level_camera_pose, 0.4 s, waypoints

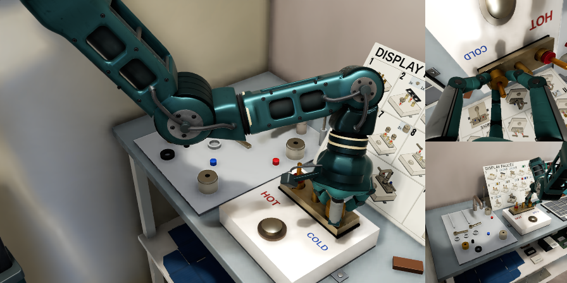R 203 606 609, 9 97 23, 34 -25 91, 28, tips 0 -20 152, 24 14 153, -17 10 152. Base. Camera 693, -2 59 80, 100 4 0
R551651402509597523534475591028t500500500i500500500m500500500 B500500500

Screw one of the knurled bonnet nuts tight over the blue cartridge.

R551651403507597524528475593027t500499500m499500501
